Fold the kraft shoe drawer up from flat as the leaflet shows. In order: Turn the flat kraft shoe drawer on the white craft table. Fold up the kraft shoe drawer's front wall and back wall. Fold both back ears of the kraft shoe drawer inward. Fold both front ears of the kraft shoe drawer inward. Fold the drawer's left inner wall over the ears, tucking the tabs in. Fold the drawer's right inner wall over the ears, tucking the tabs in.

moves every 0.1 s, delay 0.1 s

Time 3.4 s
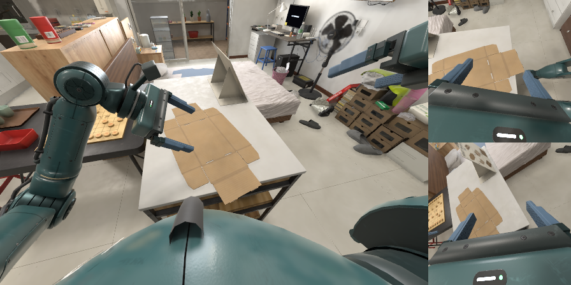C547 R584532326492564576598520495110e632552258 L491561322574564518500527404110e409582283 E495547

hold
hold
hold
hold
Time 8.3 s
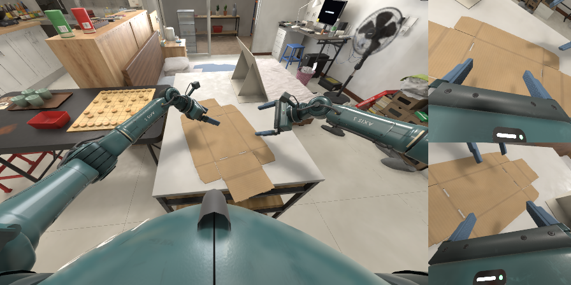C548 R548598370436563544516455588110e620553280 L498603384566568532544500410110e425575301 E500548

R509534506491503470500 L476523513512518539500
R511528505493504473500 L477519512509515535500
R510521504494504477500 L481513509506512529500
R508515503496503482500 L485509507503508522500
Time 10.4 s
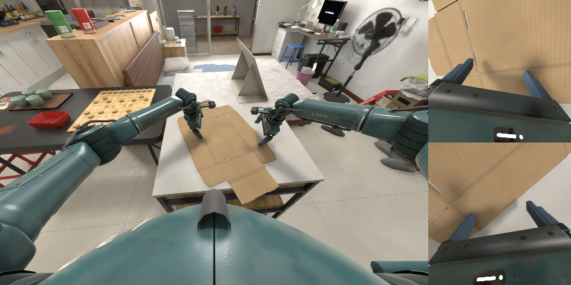C548 R554619375482593532500467594110e605548298 L485618383517592534500535406109e429566306 E500548

R500505513 L502506460
R497505513 L503505458
R493505513 L505505458
R490505514 L507505458
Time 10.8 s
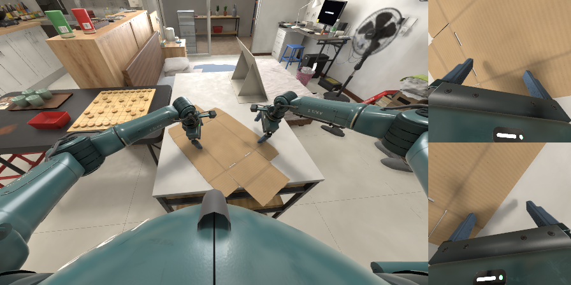C548 R554619380483593532500467594110e601548300 L485619367517592534500534406109e418570301 E500548

R487505514 L508505458
R484505513 L509505458
R481505512 L510505461
R479505511 L511505463
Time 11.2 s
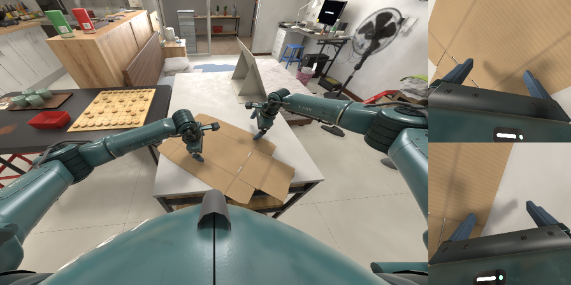C548 R550619385483593532500467595110e594549304 L488619349517593534500534406109e412573297 E500548

R478505509 L511505467
R478505507 L511504470
R478505505e484500507 L510504474
R479505504 L509504478
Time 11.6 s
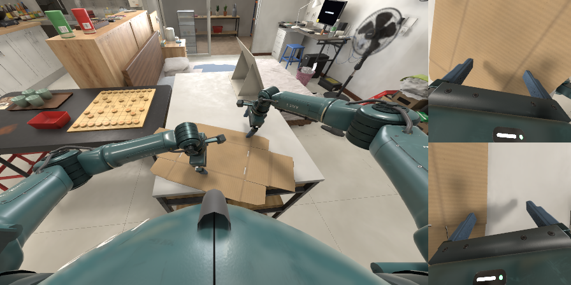C548 R541619388483593532500467594110e587550307 L493619335517593534500534406109e412575295 E500548

R482505503 L508504482
R484506502 L507505485
R490506501 L505504491
R495505501
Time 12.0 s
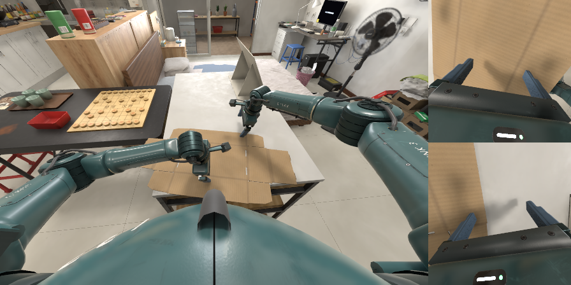C548 R534619389483593532499467594110e581550309 L496619328517593534500534406109e414577295 E500548

hold
hold
R498499501 L501497499
R496494499500501501500 L500493498500500499500
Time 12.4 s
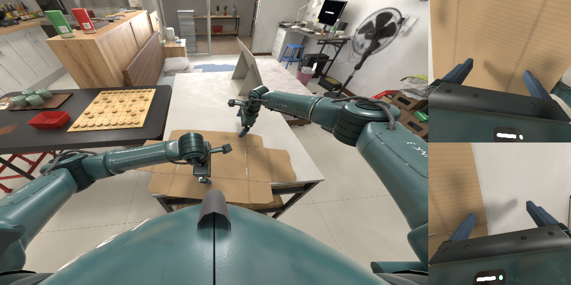C548 R533619389483593533500467594110e581550309 L496619327517593533500534406110e414577295 E500548

R484494490495502502500 L497493490497502498500
R470497480488503504500 L494496479492504498500
R459500472483503506500 L492500472489505497500
R457502470481504506500 L491501470488505496500
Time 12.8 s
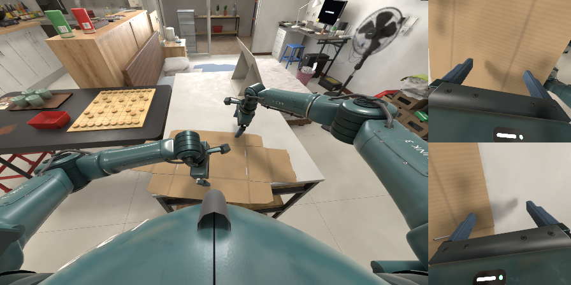C548 R526617384481595524503476597110e578549310 L495617322520594527497528404110e411577294 E500548

R464505475484503504500 L493504474490505497500
R475507482489502502500 L495507482493503498500
R484509488492502502500 L497509488495502498500
R488509491494501502500 L498509491497502498500
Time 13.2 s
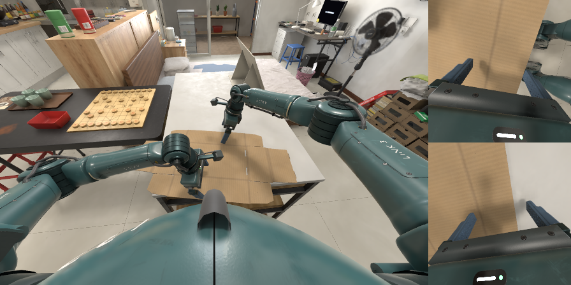C548 R511619374475597503508499600110e567551311 L492619311525596512492515401110e406577290 E500548

R492509495 L499509495498501499500
R498507499499500500500 L500509499
R500506500 L500509500
R500505500 L500508500
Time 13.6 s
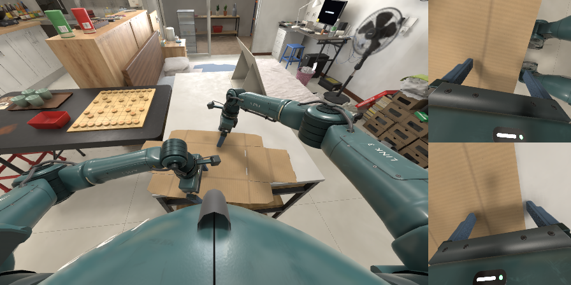C548 R508622371474596498509505599110e563554311 L491622309527596509491511401110e404579287 E500548

R500505500 L500505500
R501505500 L500504501
R501505500
R501505500
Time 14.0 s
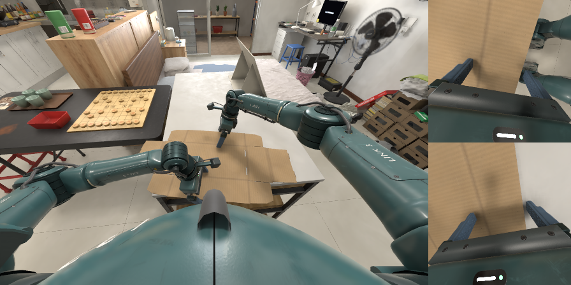C548 R507624371474596498509504599110e563554311 L491625309527596509491511401110e404580287 E500548

hold
hold
R500503498 L500500502
R499501495499499500500 L500500504500499500500
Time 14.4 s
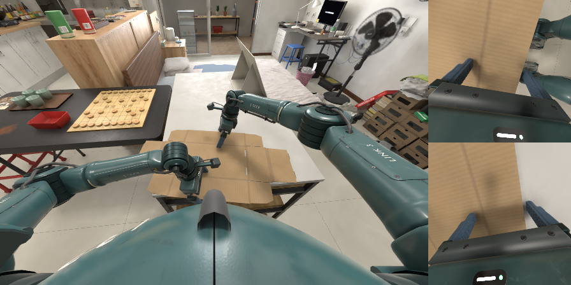C548 R507624371474596499509504599110e563554311 L491625309527596509491511401110e404580287 E500548

R499500493 L501500505
R498500493 L501500505
R499500495 L500500505
R499500495 L500500505
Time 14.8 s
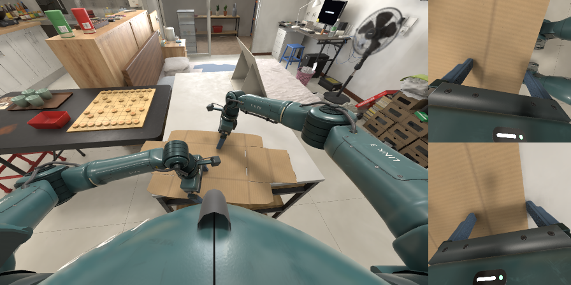C548 R507624369474597499509504600110e565554311 L492625310527596508491511401110e405580287 E500548

hold
R498501495
hold
hold
R498501494500499500500 L500500506499499500500
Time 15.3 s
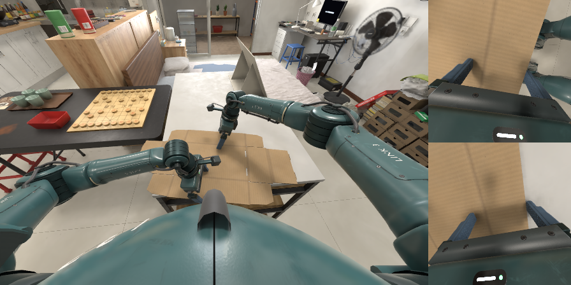C548 R507623369474597500509503600110e566554311 L492625310527596507491510401110e405580287 E500548

R498500494503499500500 L500500506496499501500
R497500493504499500500 L500500507494499501500
R497499492504499500500 L500500508494499501500
R497498491505499499500 L500500509493499501500
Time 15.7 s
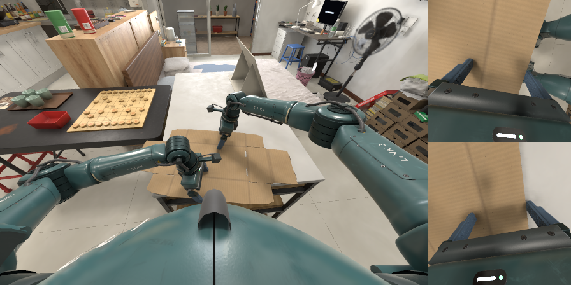C548 R508623369475597506509497600110e569553311 L492625310526597501491503400110e406579289 E500548

R497496490504499499500 L501498510493499500500
R496491489498499501500 L501494511
R495486487493499501500 L501488513
R495481485490498501500 L501481515504498499500
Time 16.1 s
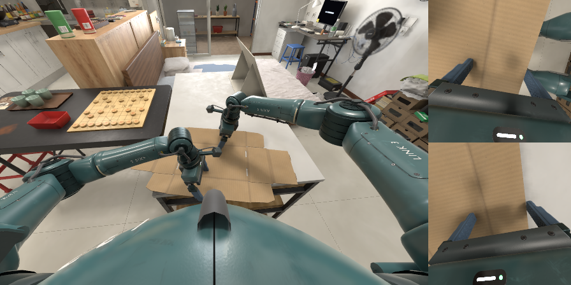C548 R508620368476596513510489599110e574550310 L492623311525597491490493401110e408578291 E500548

R494482484490498501500 L502479516508498499500
R495495490 L501490510
R496508499495499501500 L500503502
R497515506495499501500 L499511493503499499500
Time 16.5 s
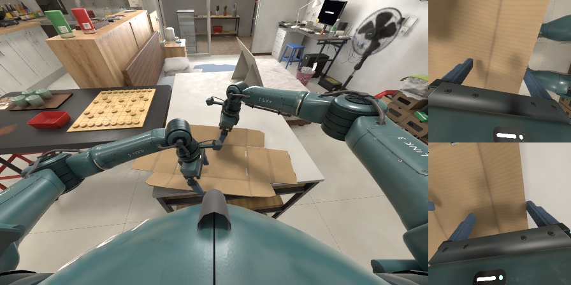C548 R508613366475597506510497599110e574547311 L492617313525597495490498401110e408575293 E500548

R498516510495499501500 L499512489504499499500
R499516508 L499512491
R500516503 L500512495502500500500
R501510501499500500500 L500508499
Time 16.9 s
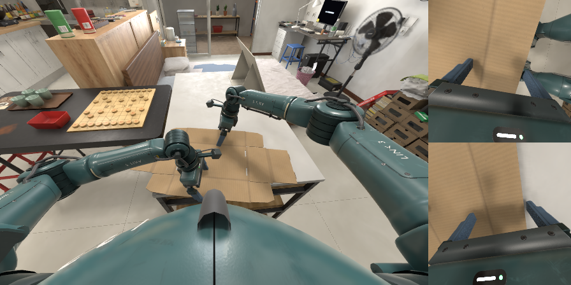C548 R507620370474597500509502600110e566552311 L492621309526597499491501400110e406578290 E500548

hold
R499500500 L499500500
hold
hold
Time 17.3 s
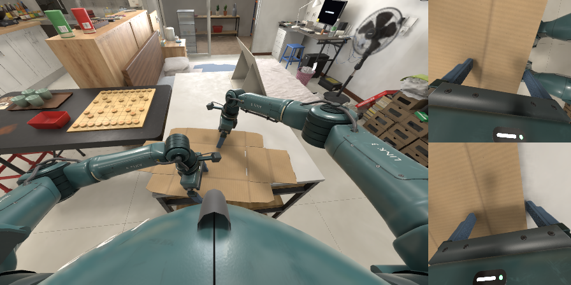C548 R507622370474597500509503600110e565553311 L492623309526597500491503400110e406578289 E500548

hold
R501501497 L500501502
R501502493 L500502504
R500501491 L501501506
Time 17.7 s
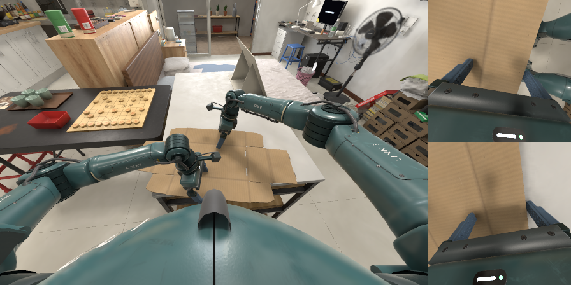C548 R507623369474597500509503600110e566553311 L491624310526597500491502400110e406578289 E500548

R499499491 L501498507
R498496491 L500494509
R497493489499499500500 L501490511501499500500
R497489487500499500500 L501484515500499500500
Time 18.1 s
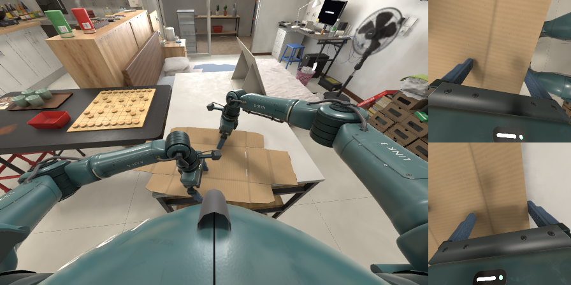C548 R508621368474597502510500599110e569552311 L491623310525597498490500401110e406578290 E500548

R496487484 L501479518500499499500
R496485480497499502500 L502478521502499497500
R495484477495498504500 L502479523504498496500
R495485474493498506500 L502481527507498494500
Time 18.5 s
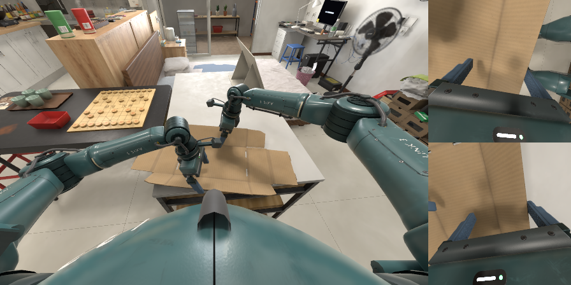C548 R507613363473596504511498599110e575548311 L492614315527596495489498401110e407575293 E500548

R495487473491499508500 L502483528509499492500
R495489471489499508500e516498495 L502486530511499492500
R496490472487499508500e512500496 L501489529513499492500
R497491474486500507500e509505496 L501491526514500493500
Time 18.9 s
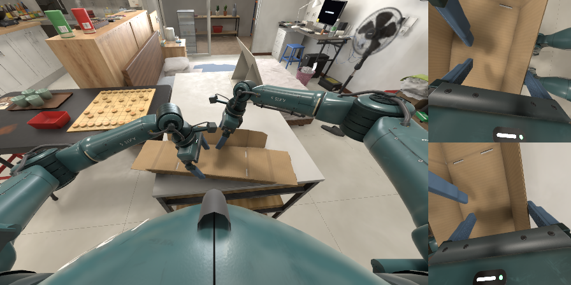C548 R506606353462593495510510599110e583546309 L493606325537593505490510401110e406572293 E500548

R498493476485500506500 L501493524515501494500
R497497479484500504500 L502496523515500496500
R498500481484500502500 L501500522515499498500
R498505481487500501500 L501504520513500499500
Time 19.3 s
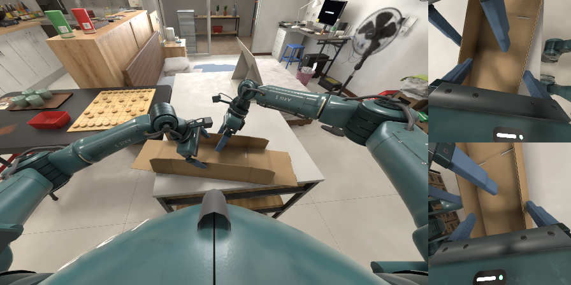C548 R505603345455586477509530595110e586548307 L494603334544587523491530405110e403572291 E500548

R498508482490500501500 L501508517509500499500
R499510484493499501500 L501511515506500499500
R499511487495499500500 L501512513504500500500
R499511490 L500511510
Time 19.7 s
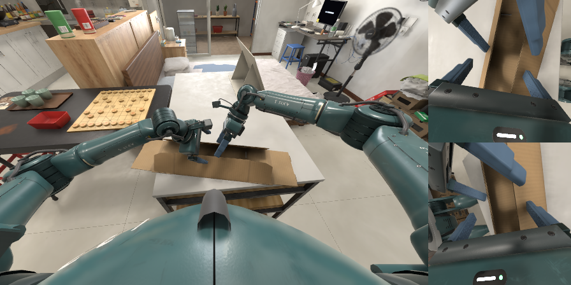C548 R504605339454583468508540591110e586551307 L494606340546583532491540409110e403574290 E500548

R499510493 L500510507
L500508505
hold
R500506497
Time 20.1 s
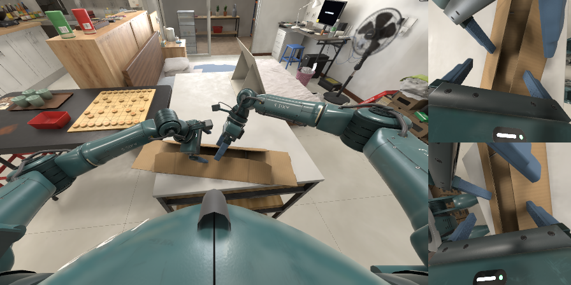C548 R504607337454583468508540591110e586552307 L495608343546583532491540409110e404574291 E500548

L499506503
R500502501499500500500 L499502500501499500500
R501498506502500499500 L499498495498499501500
R501495513507499497500 L498494487493499503500
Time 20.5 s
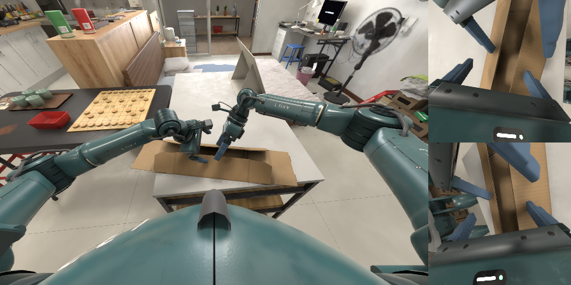C548 R504607337454583469509539592110e586552306 L494607342546583532492539408110e404574291 E500548

R502494518511498495500 L498493480489499505500
R502498522514498494500 L498496475486499507500
R502503526515499493500 L498501472485499507500
R502507528513499492500 L498506471486499508500
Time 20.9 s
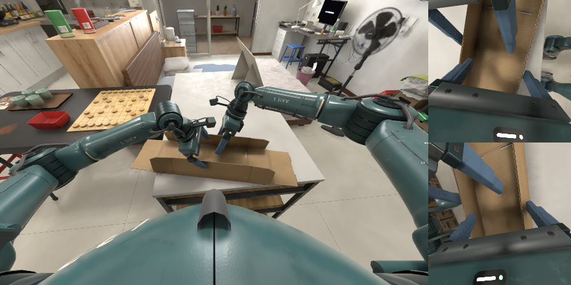C548 R505605346462591484509521597110e585548308 L493605333538591516491521403110e405572293 E500548

R502507528511499492500 L498507471488499508500
R502496521507499494500 L498497480493499506500
R502484513503500496500 L498486489497499504500
R501479508502500497500 L499481493499500504500
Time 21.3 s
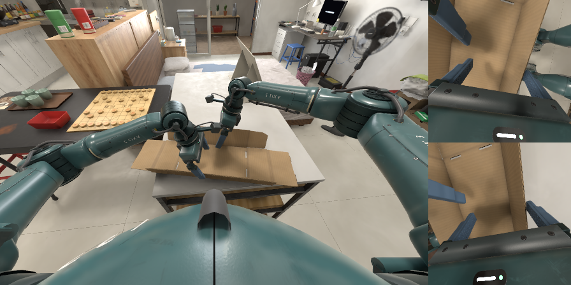C548 R506605356471596496509507599110e579545310 L492605323529596504491507401110e408571295 E500548

R501480505501500496491 L499482493499500504491
R506486495501500495500 L493486493499500504500
R513491483501500495490 L485492493500500505484
R521495471501500495500 L476495494500500505500
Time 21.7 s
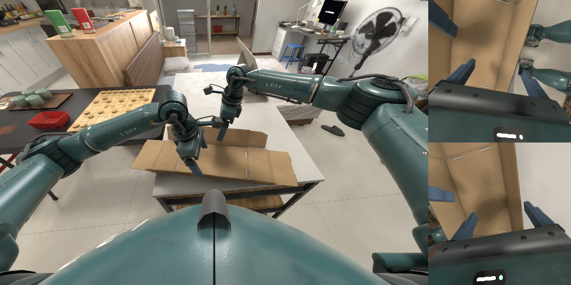C548 R507598356477597497510505599101e578539310 L491599320524597503491505401101e409567298 E500548

R526495463501500495493e535487487 L470496494500500505493
R528497459501499495500e535487485 L467497495500500505500e479496488
R529498458501499495491 L467498496500500505492
R529499458500500495500 L468499496500500505500
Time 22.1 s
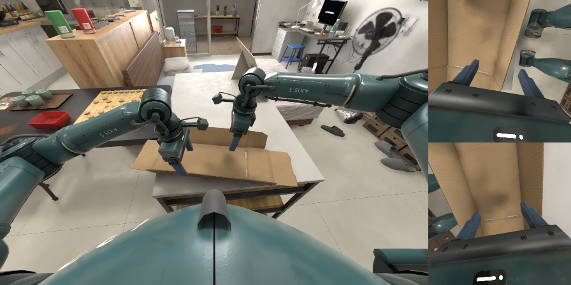C548 R519596339485599500509501600083e592534306 L477597317516599503491505401082e401564294 E500548

R528499461501500496491 L469499496500500505491
R526501462501500496500 L470501495500500504500
R524503465500500495492 L473503495500500504491
R522504468500500495500 L475505496500499504500
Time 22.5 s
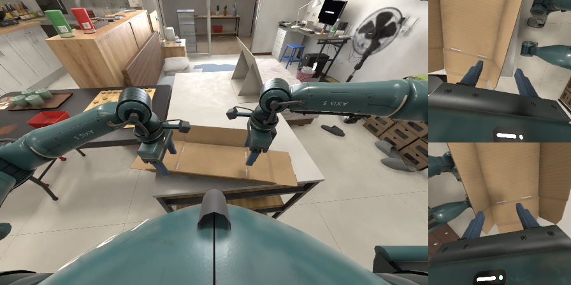C548 R531596322491600502510499600065e605532297 L464597315509600504491504401065e392561288 E500548

R521505470500500496491 L476506496500500504492
R520506471501500496500 L477506496500500504500
R517506475501500496491 L480506497500500504491
R514505479500500497500e509498490 L483506498500500503500
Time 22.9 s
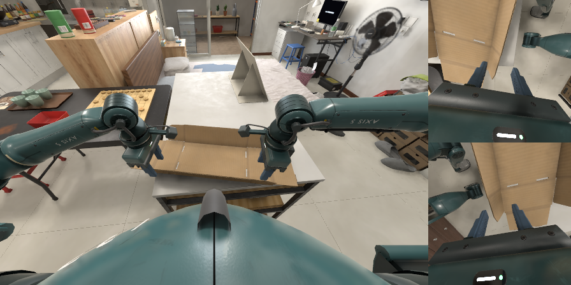C548 R540598310497600503509497599048e613532291 L454599313503600504491504401049e386560282 E500548

R511504484500500498500 L487504498500500502500
R506502490 L492502498
L497500500500500501500
L500500501
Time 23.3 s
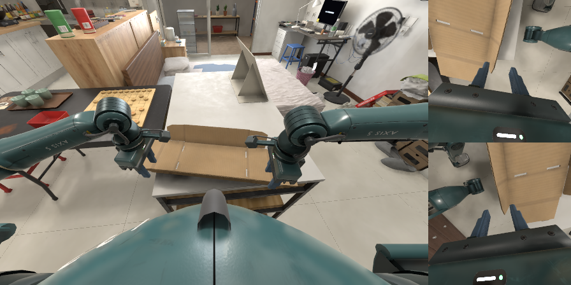C548 R544599304500600504510496599044e616532287 L449600312501600504490504401044e382559278 E500548

R500500501
R500501500500500499496 L500502501500500500496
R499509500503501499500 L500509505503501500500
R498518502505502500487 L499517510506502499488
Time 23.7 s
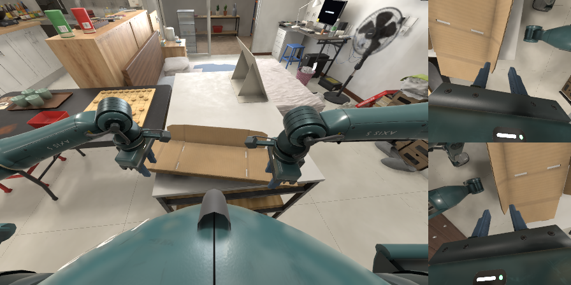C548 R544599304500600504510496599041e616532287 L449601313500600504490504401040e383559278 E500548

R499521505506502500500 L499522511507502499500
R500520507506501499483 L500521510506501499483
R501515509504500499500 L501515509504500500500
R501509509502500500480 L501508509501500500481
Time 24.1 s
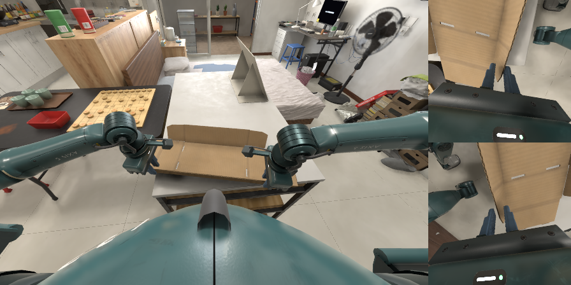C548 R543609306502599513512487599015e615536289 L449610318502599513488513402015e382561275 E500548

R501503509501499500500 L502503509500501500500
R501500508500497500500 L502500508500503500500
R501502505498492499500 L501502505499508501500
R500502507499485498500 L502502507500515502500
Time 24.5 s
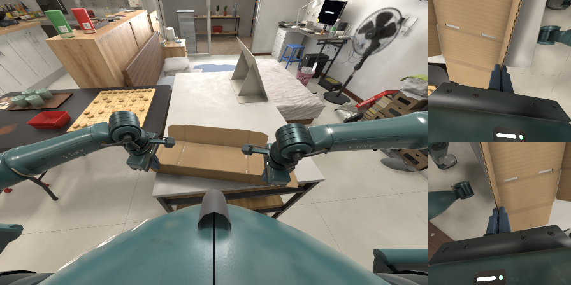C548 R544609310502599514508486599002e615537289 L449610322501599514485514402002e383562277 E500548

R499501511499473497500e495494504 L504502510500526503500
R497501515499463495500e493491507 L507501513500537505500
R494501517499454494500e491492509 L511501515501546506500
R490501517499449493500e485493513 L514501514501551507500
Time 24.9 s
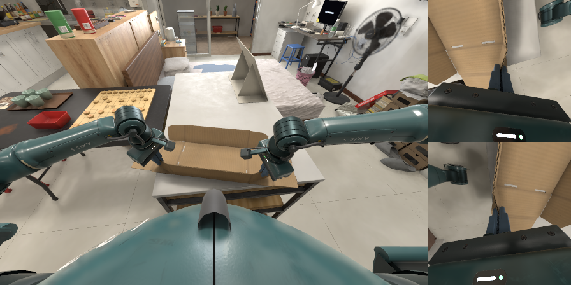C548 R544609314501599514473487595002e613534291 L451610326501599514451513414002e385561280 E500548

R486501515499447493500e482492515 L518501511501554507500
R484502512499447493500 L519501507501553507500
R482502509499447493500 L520502503501553507500
R481503505498447493500 L521503500501554507500
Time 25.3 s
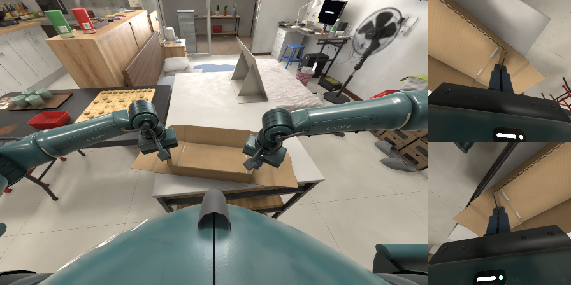C548 R537608321501599514408496540002e607531296 L459609331502599514402504482002e391559288 E500548

R480503501498447493500 L520503496501554508500
R480504497499447493500 L518504492501552507500
R483504493499450493500e483494510 L515504489501549507500
R486504492498456494500e484494508 L511504488500545507500
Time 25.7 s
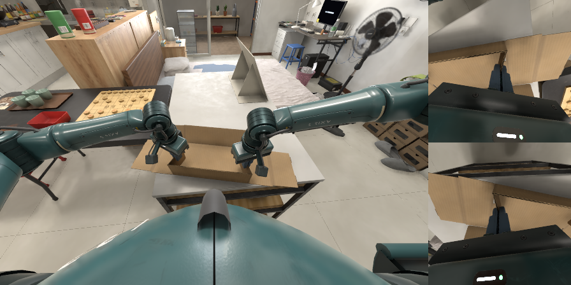C548 R529608322501599514404505472002e598529302 L466609330502599514413495549002e396557293 E500548

R490504492498465495500e488497506 L507505490500536505500
R494504494499475496500e493499504 L503504492500525504500
Re496500502
R502503500499499500512 L497503500500501501512
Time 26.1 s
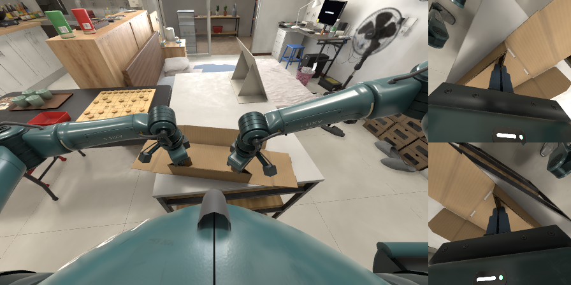C548 R524609319501599514433512426002e593527304 L471610325502599514452489587002e398556296 E500548

R506502504499514502500 L494503505499486499500
R509501507500529503522 L491501509499472497524
R513496507501540505500 L489495510500460495500
R516491504501546506514 L486491508500454494515
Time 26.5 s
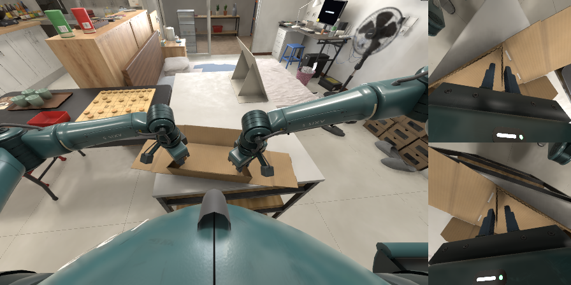C548 R527609320502599513414508449026e595528303 L468610328501599513429491570025e398556294 E500548

R516483500501545506500e517493488 L484483504500454494500
R516476497501543505509 L483476500499457494509
R515476493499541504500 L484476498498459495500
R515480496497541505500 L485480500496459496500
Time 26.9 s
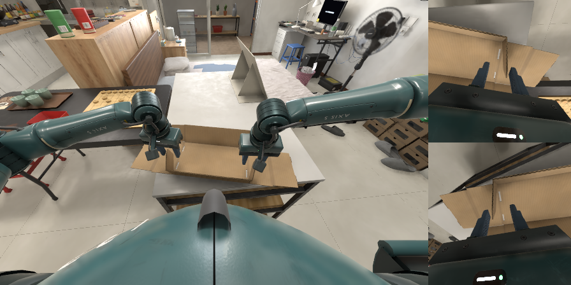C548 R534600320502599514401500514044e603526298 L461601329501599513400500510044e393556291 E500548

R514488514497542505500 L489488516496458496500
R515495533498543504500e504499497 L493494536497457496500
R515499550499542503500e495500504 L497498553498458496500
R515499558500540503500e489502509 L499499560499461497500
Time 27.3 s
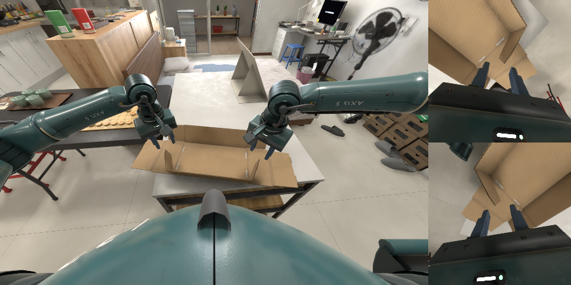C548 R541596329501600509429495570044e608525294 L457597339501600509415505448044e394554292 E500548

R514502554500537503500 L499502556499464498500
R512504547500534503500 L499504549500465498500
R511507542500531502500 L499507543500468498500
R510509538500529502500 L498509539500471498500
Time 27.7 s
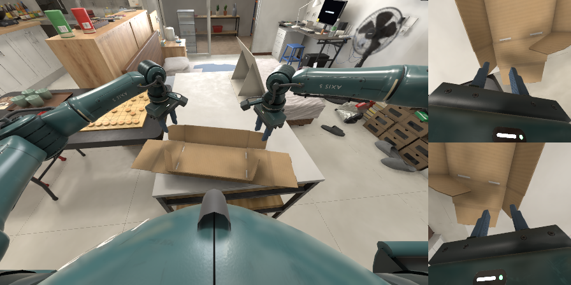C548 R547596351501600507476493597044e603527298 L456597362501600507454506411044e406554301 E500548

R509509533500525501500 L499509534500475499500
R507507525500519501500 L499507527501480499500
R504504514501511501500 L500503515501489500500
L500501505
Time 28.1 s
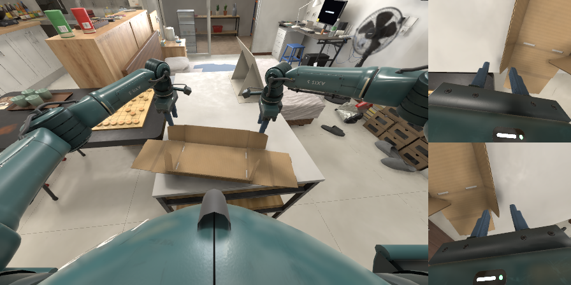C548 R550600364501600506511494599044e597531303 L456601375501600506488506401044e418553306 E500548

L500500501501500500500
hold
R500501499499500499496 L500502499499500500496
R500509494494500500500 L501509496494501501500
